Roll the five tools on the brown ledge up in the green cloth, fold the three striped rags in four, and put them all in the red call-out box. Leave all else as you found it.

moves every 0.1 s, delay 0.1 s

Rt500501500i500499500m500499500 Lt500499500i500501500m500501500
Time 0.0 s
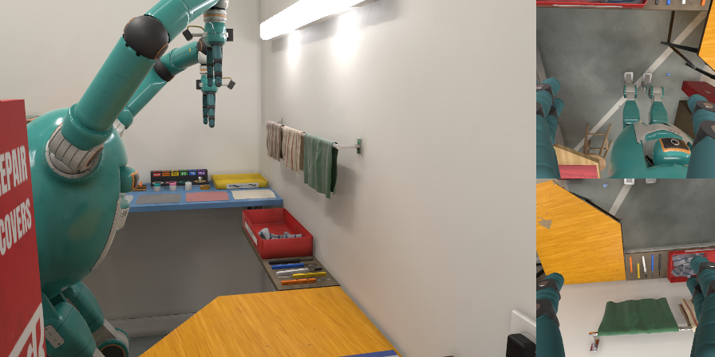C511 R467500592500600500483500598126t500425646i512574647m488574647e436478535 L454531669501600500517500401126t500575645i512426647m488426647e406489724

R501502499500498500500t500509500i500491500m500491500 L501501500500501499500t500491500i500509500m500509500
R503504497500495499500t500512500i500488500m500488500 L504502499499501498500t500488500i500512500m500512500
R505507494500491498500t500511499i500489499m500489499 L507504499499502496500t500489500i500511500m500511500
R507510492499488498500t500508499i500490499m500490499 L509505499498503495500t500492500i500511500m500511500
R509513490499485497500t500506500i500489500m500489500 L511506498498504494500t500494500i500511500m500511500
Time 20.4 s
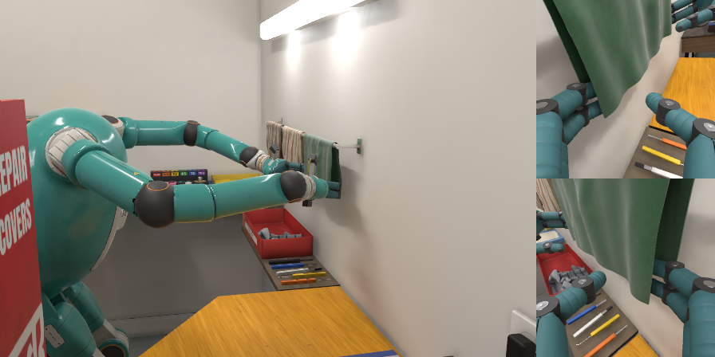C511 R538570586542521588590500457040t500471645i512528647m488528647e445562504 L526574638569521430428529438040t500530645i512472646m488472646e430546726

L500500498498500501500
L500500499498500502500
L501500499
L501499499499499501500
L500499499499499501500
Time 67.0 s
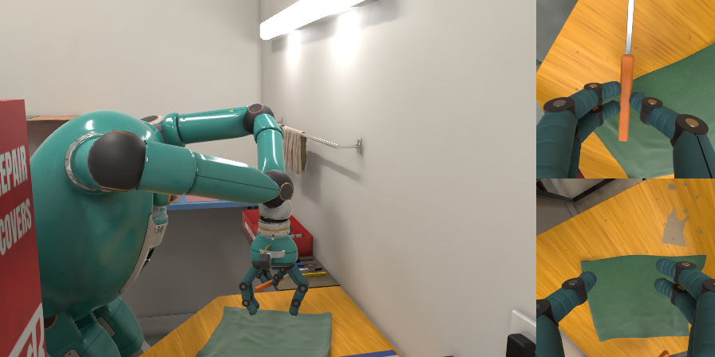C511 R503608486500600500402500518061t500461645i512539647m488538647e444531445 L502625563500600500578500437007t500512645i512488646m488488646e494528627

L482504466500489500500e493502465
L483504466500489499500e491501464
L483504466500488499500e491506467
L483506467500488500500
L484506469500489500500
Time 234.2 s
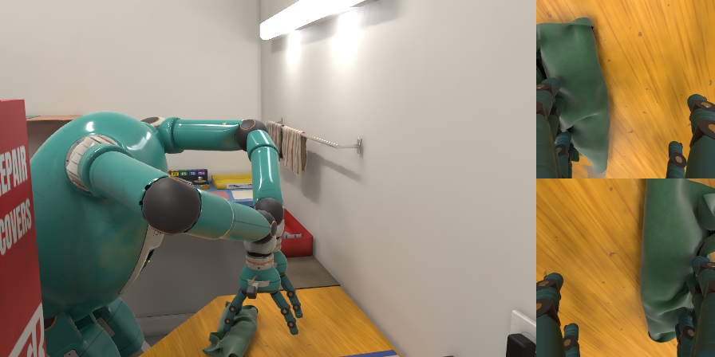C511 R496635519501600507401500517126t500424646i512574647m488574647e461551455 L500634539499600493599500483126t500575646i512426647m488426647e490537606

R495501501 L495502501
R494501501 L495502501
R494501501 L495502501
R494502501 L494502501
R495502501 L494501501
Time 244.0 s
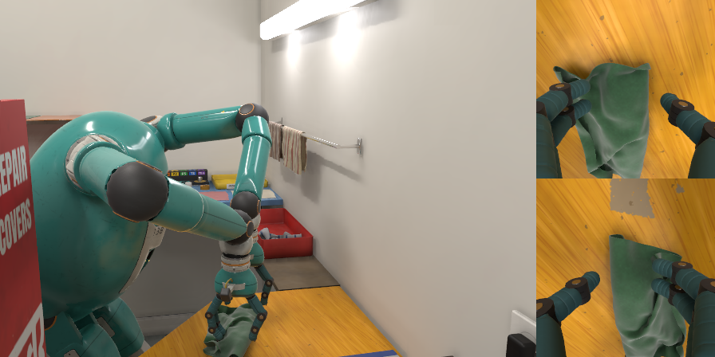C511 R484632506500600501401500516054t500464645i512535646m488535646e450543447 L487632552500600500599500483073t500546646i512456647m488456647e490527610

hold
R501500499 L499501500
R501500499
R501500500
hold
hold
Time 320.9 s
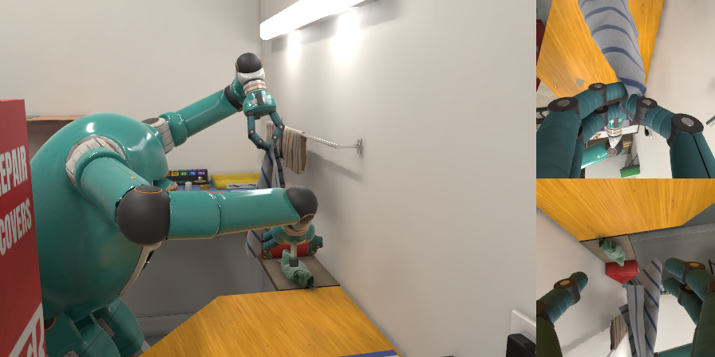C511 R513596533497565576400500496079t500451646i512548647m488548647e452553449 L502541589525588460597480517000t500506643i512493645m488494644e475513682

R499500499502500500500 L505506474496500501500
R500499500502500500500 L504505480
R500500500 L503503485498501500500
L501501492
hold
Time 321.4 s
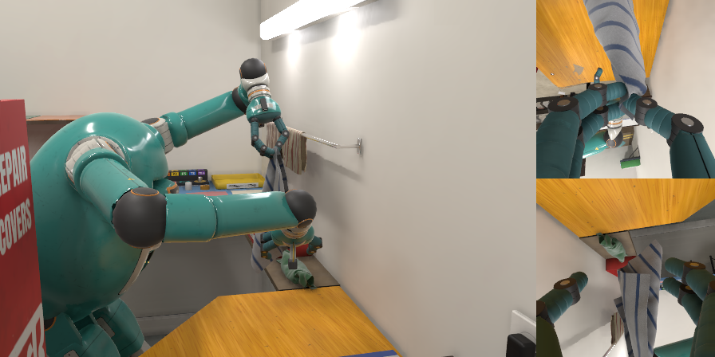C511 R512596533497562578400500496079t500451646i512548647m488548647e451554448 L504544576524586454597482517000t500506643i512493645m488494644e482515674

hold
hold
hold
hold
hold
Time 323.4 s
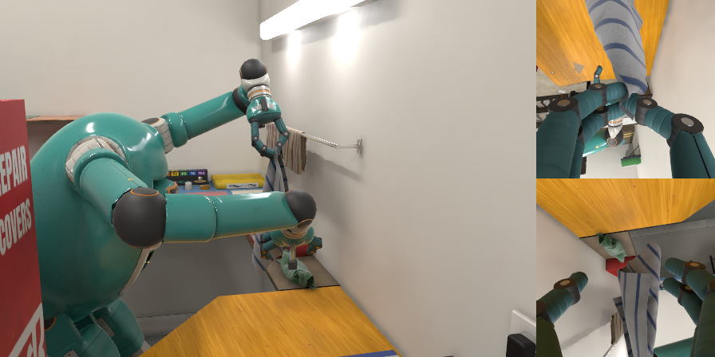C511 R512596533497562578400500496079t500451646i512548647m488548647e451554448 L504544575524585453597482517000t500506643i512493645m488494644e482515673

hold
hold
hold
hold
hold
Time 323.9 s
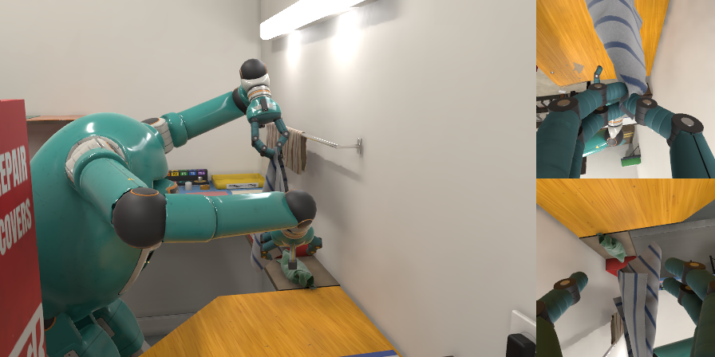C511 R512596533497562578400500496079t500451646i512548647m488548647e451554448 L504544575524585453597482517000t500506643i512493645m488494644e482515673

hold
hold
hold
hold
hold
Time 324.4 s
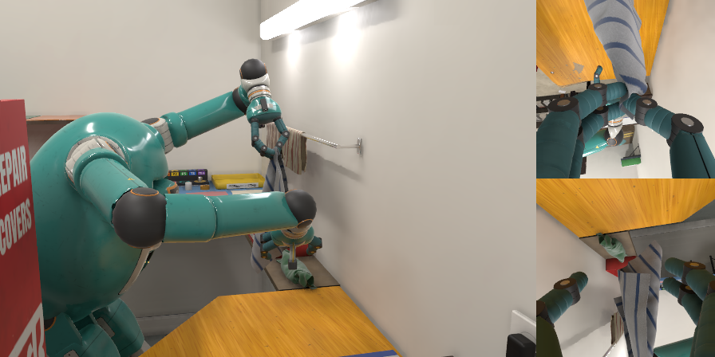C511 R512596533497562578400500496079t500451646i512548647m488548647e451554448 L504544575524585453597482517000t500506643i512493645m488494644e482515673

hold
hold
R497501502501503500500t500506500i500495500m500495500
R494502503501506500500t500512500i500488500m500489500
R490502505501509500500m500489500
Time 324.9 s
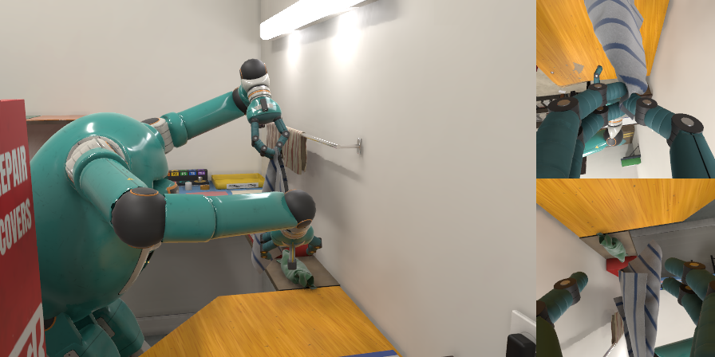C511 R512596533498562579400500498078t500452646i512547647m488547647e450554448 L504544575524585453597482517000t500506643i512493645m488494644e482515673

R488503506501511500500t500509500i500490500m500490500
R486504507501512500500t500504499i500496499m500496499
R484505508501514500500t500502500i500497500m500497500
R483504509501515500500t500506499i500495499m500495499
R483504509501514500500t500512498i500491499m500490499
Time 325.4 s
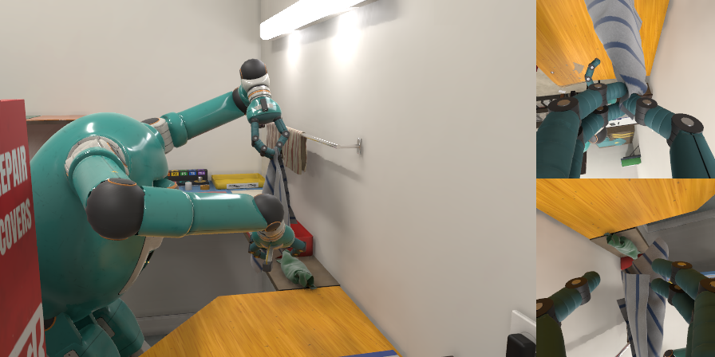C511 R506598537515560578402500519053t500465645i512534646m488534646e442548443 L504544575524585453597482517000t500506643i512493645m488494644e482515673

R484504509501513500500t500500501i500499500m500499500
R486504508501513500500t500496501i500503501m500503501
R487503507501512500500i500504501
R487503507501510500500
R489503506501508500500m500501500
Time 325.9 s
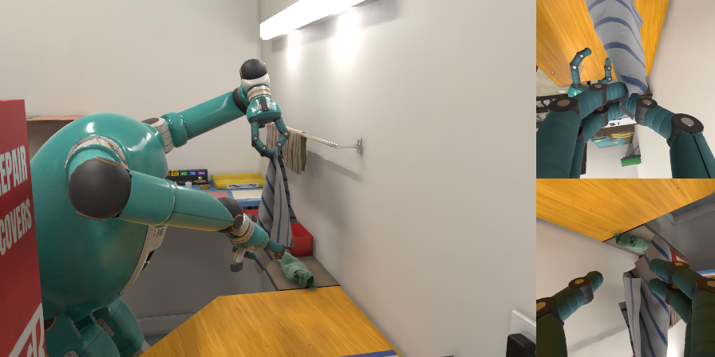C511 R498600541535559573410500543048t500467646i512532647m488532647e437541442 L504544575524585453597482517000t500506643i512493645m488494644e482515673

R492503505501507500500
R494501504501506500500
R497500502501504500500
hold
hold
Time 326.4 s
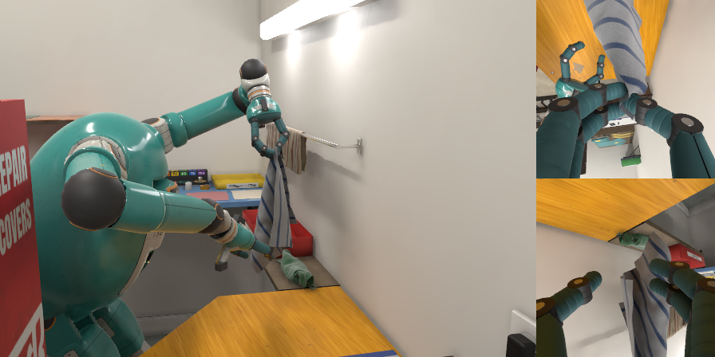C511 R494601544543557570415499553049t500466646i512533647m488533647e435545441 L504544575524585453597482517000t500506643i512493645m488494644e482515673

hold
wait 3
R502500503t500505500i500495500m500495500
R504499506t500505499i500496499m500496499
R506499509t500503500i500497500m500497500
R507499512t500506499i500496499m500495499
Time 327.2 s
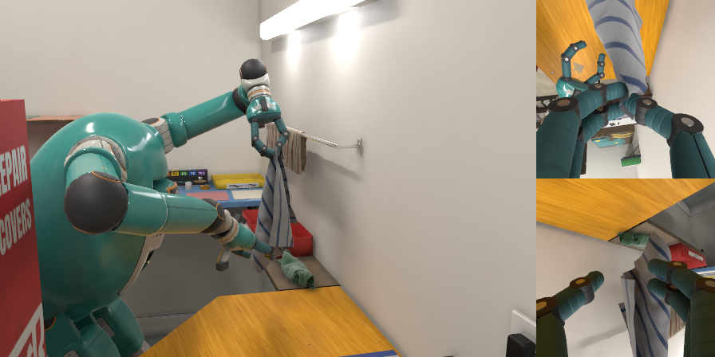C511 R494601545543557570415499553045t500468646i512530647m488531647e436547441 L504544575524585453597482517000t500506643i512493645m488494644e482515673

R508498515t500511497i500491498m500491498
R509497516499500500500t500499500i500500501m500499500
R510498516t500496501i500502501
R510498516t500494502i500504501m500504501
R509498516
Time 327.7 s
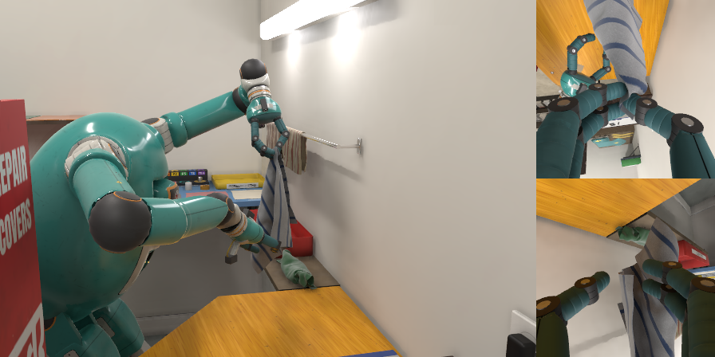C511 R499600553543558569415500553036t500473645i512526647m488526646e444556445 L504544575524585454597482517000t500506643i512493645m488494644e482515673

R509498516
R509499515
R508499513
R506499510
R504498508500499499500
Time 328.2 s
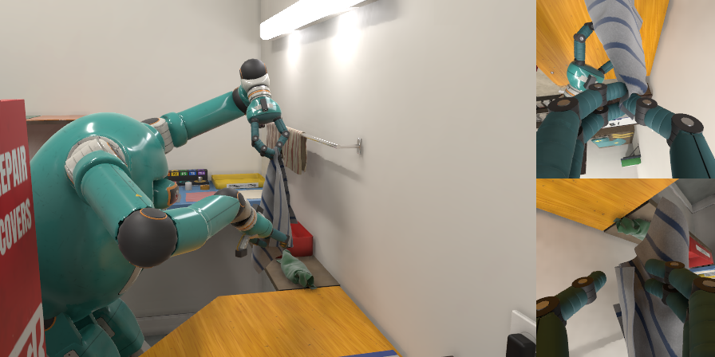C511 R504599561543558569415500553040t500471646i512528647m488528646e453564451 L504544575524585454597482517000t500506643i512493645m488494644e482515673

R502499504
hold
hold
Rt500504500i500496500m500496500
Rt500505500i500495500
Rt500505500i500495500m500496500
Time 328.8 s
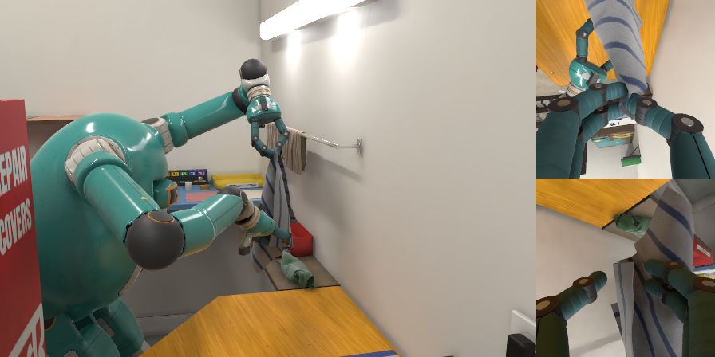C511 R505598563543557570415500553036t500473646i512526647m488526646e454565453 L504544575524585453597482517000t500506643i512493645m488494644e482515673

Rt500505500i500495500m500496500
Rt500505500i500495500m500496500
Rt500505500i500495500m500496500
Rt500505500i500495500m500496500
Rt500505500i500495500m500496500
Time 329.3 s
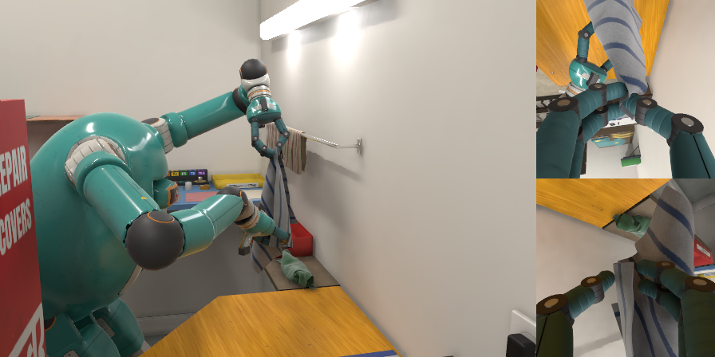C511 R505598563543557570415500553022t500481646i512519647m488520646e454565452 L504544575524585453597482517000t500506643i512493645m488494644e482515673

Rt500505500i500495500m500496500
Rt500505500i500495500m500496500
Rt500505500i500495500m500496500
Rt500505500i500495500m500496500
Rt500505500i500495500m500496500
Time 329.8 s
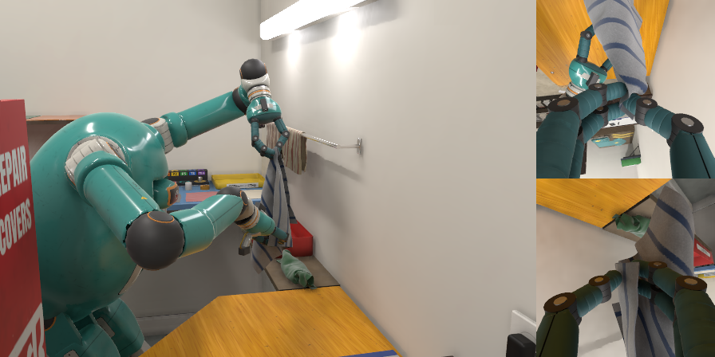C511 R505598563543557570415500553008t500488646i512512647m488514646e454565452 L504544575524585453597482517000t500506643i512493645m488494644e482515673

Rt500505500i500495500m500496500
Rt500505500i500495500m500496500
Rt500505500i500495500m500496500
Rt500505500i500494500m500495500
Ri500493499m500495500
Rt500502499m500495500
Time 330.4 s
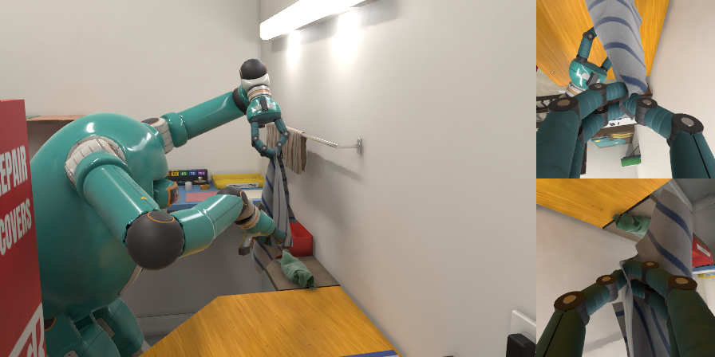C511 R505598563543557570415500553000t500494647i512506648m488508647e454565452 L504544575524585453597482517000t500506643i512493645m488494644e482515673

Ri500496498m500494499
Rm500493499
Rt500509496i500492497m500495498
Rt500517492i500486494m500490495
Rt500524487i500481490m500485491
Rt500525485i500480489m500483490
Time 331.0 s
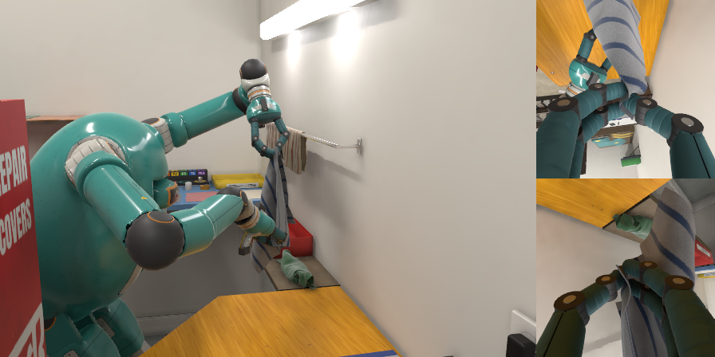C511 R505598563543557570415500553000t500493647i512505648m488505648e454565452 L504544575524585453597482517000t500506643i512493645m488494644e482515673

Rt500524486m500483491
hold
hold
hold
hold
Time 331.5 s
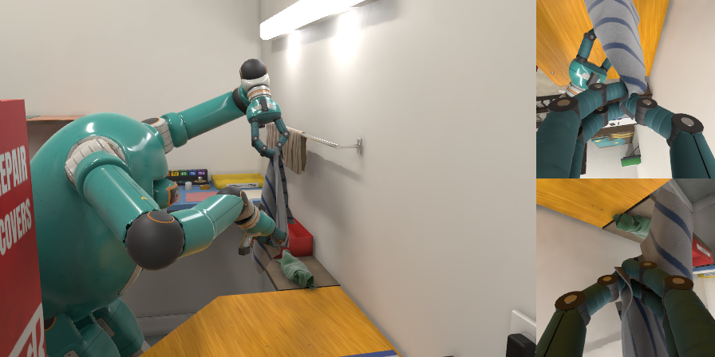C511 R505598563543557570415500553000t500495646i512504648m488506647e454565452 L504544575524585453597482517000t500506643i512493645m488494644e482515673

hold
hold
hold
R500496497498499501500 L499501501
R500491494495497502500e505476498 L497501503498501501500
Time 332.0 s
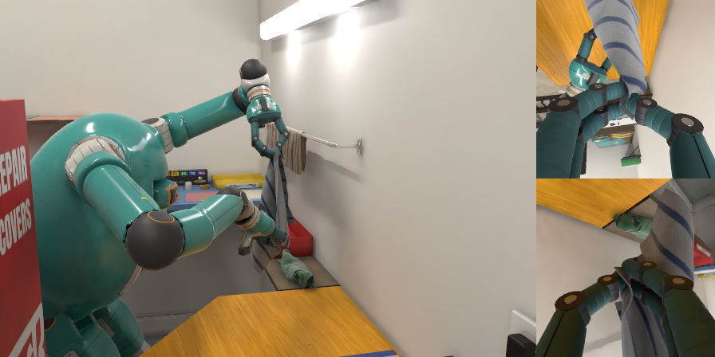C511 R505598563543558570415500553000t500495646i512504648m488506647e454565452 L504544575524585453597482517000t500506643i512493645m488494644e482515673

R499485491493494503500 L495502505496502502500
R499481488491493504500 L494503507496503502500
R498479486490491504500 L493506508496504502500
R498478486489490505500 L491506508495504502500
R497479486489490505500 L491509508494504503500
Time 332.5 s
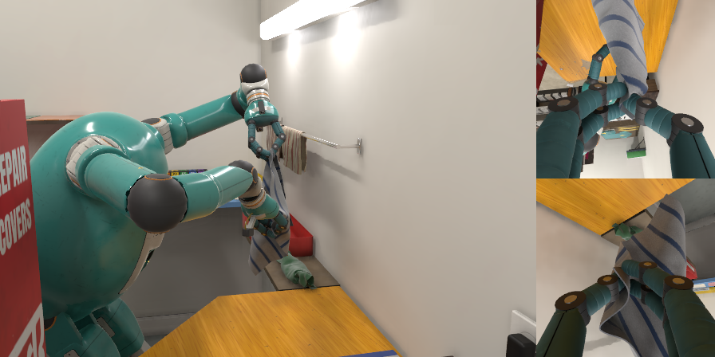C511 R504589556531570564409502541000t500495646i512504648m488505647e456549451 L501546578519583447598486513000t500506643i512493645m488494644e480518679

R496480486489490505500 L491509508494504503500
R495483486488490505500 L491510508494504503500
R495485487488490505500 L491511507495504503500
R495488488488490504500 L490512506495504503500
R494490488488490503500 L490513506495504502500
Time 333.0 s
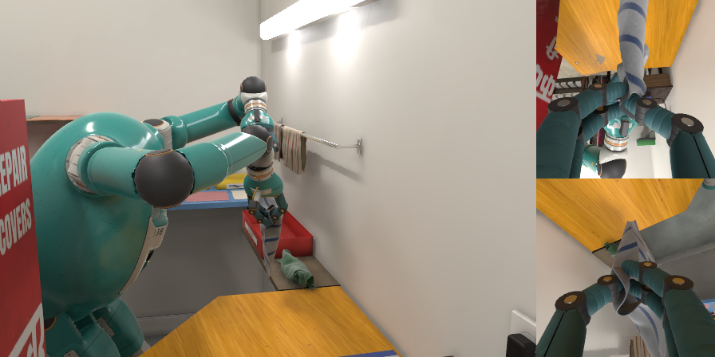C511 R502580549513585551403501524000t500495646i512504647m488505647e459539453 L496551582510577438600493507000t500506643i512493645m488494644e475525688

R494492488488490502500 L490515506495504502500
R494493488488489500500 L490516506495504502500
R493494489488489500500 L489519506495504502500
R492494489488490500500 L489520506495504502500
R491495489487490500500 L489522505495504502500
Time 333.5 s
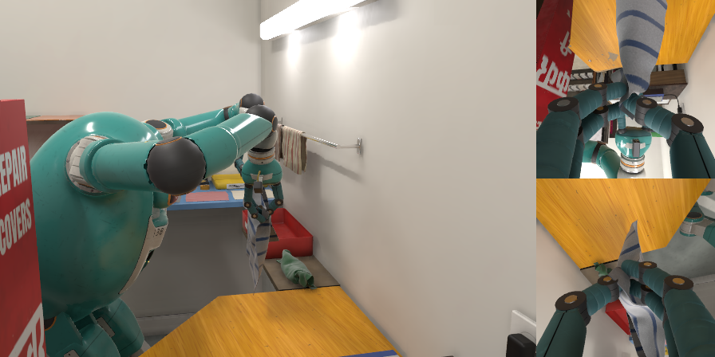C511 R498576542503595532400502504000t500496646i512504647m488505647e463535457 L490560585502571430600496500000t500506643i512493645m488494644e469532696

R491495490487490501500 L488524505495504502500
R492497491489490501500 L489523504496504502500e489510511
R492498492490491500500 L491521503496503502500
R493499493492493500500 L492517502497502501500
R496500496495496500500 L494513502498502501500
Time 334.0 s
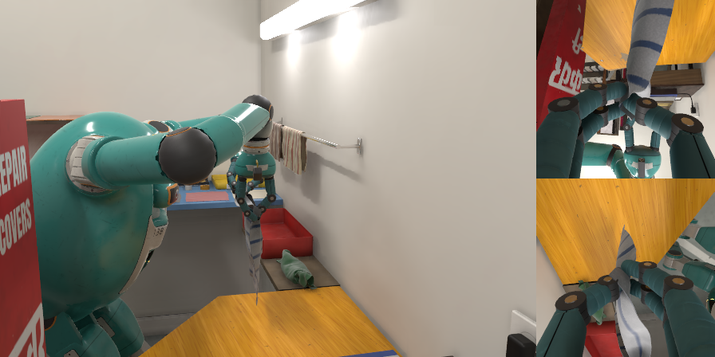C511 R493574536499599512401501486000t500496646i512504647m488505647e467531461 L484572587495565424600500493000t500506643i512493645m488494644e463539701

R498500498497498500500 L497507501
hold
L500500500
hold
hold
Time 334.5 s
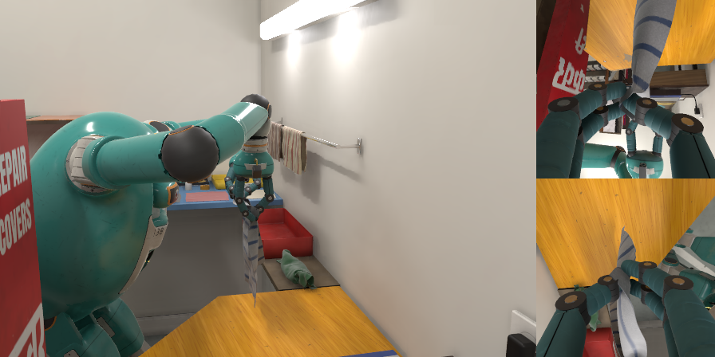C511 R492574535499600508401500483000t500496646i512504647m488505647e468531462 L483575588493564424600500492000t500506643i512493645m488494644e462541702

hold
hold
hold
hold
hold
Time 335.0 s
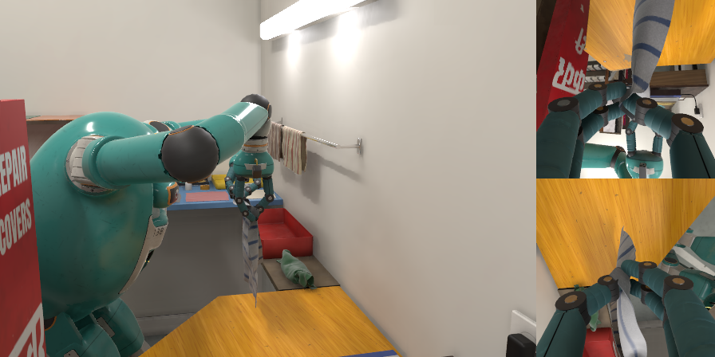C511 R492574535499600508401500483000t500496646i512504647m488505647e468531462 L483575588493565424600500492000t500506643i512493645m488494644e462541702

hold
hold
hold
hold
hold
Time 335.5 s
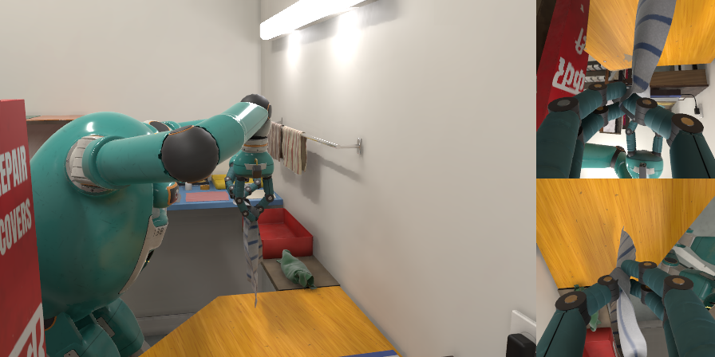C511 R492574535499600508401500483000t500496646i512504647m488505647e468531462 L483574588493565424600500492000t500506643i512493645m488494644e462541702

hold
hold
hold
hold
hold
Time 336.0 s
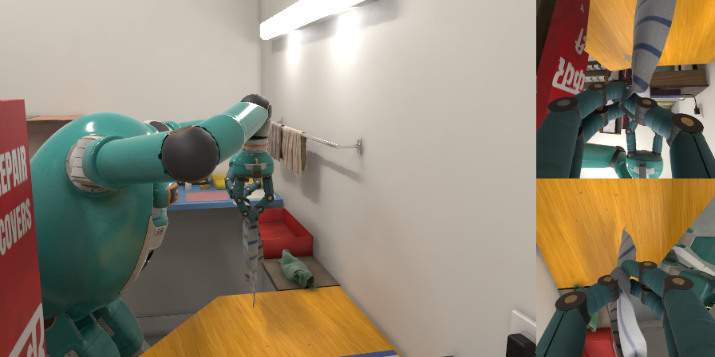C511 R492574535499600508401500483000t500496646i512504647m488505647e468531462 L483574588493565424600500492000t500506643i512493645m488494644e462541702

hold
hold
hold
hold
hold
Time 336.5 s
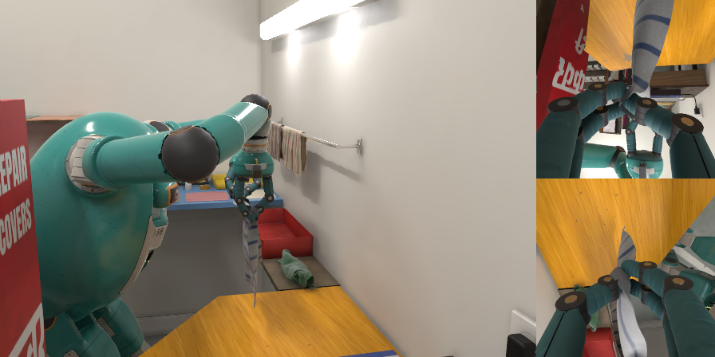C511 R492574535499600508401500483000t500496646i512504647m488505647e468531462 L483574588493565424600500492000t500506643i512493645m488494644e462541702

hold
hold
hold
hold
L500500501499499500500
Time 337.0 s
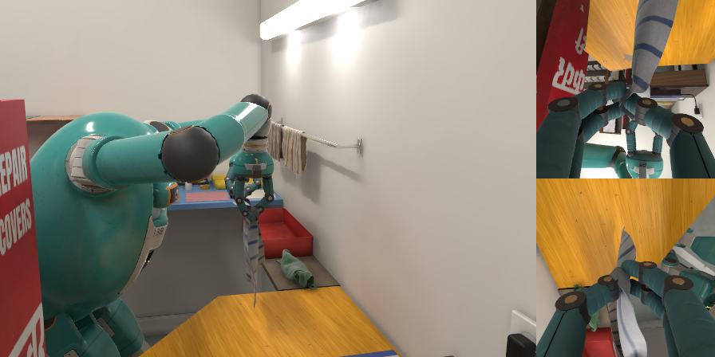C511 R492574535499600508401500483000t500496646i512504647m488505647e468531462 L483574588493565424600500492000t500506643i512493645m488494644e462541702

L500501501498499500500
R500500499499499500500 L500502501496498500500
R500500498498499500500 L500502501495497500500
R500500498498500500500 L499502502494496500500
R500500498497500500500 L500502503493495500500
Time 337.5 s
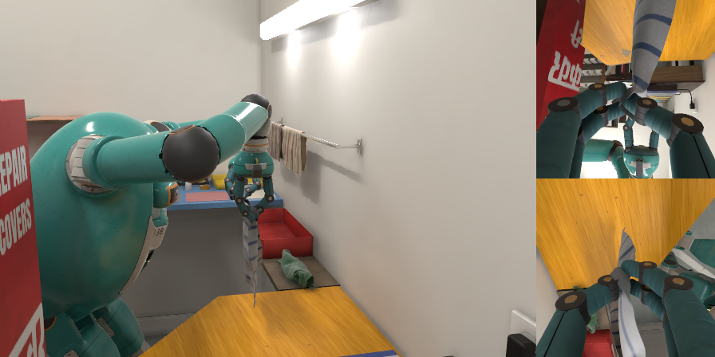C511 R492574535498600506402500482000t500496646i512504647m488505647e469531462 L483575588496560420600500495000t500506643i512493645m488494644e459542704

R500500498497500499500 L500503503492495500500
R500500498498500499500 L500503502492495500500
R500500497498500500500 L499502502493496500500
R500500497498500500500 L499502502494496500500
R500500498498500499500 L500502502495496500500
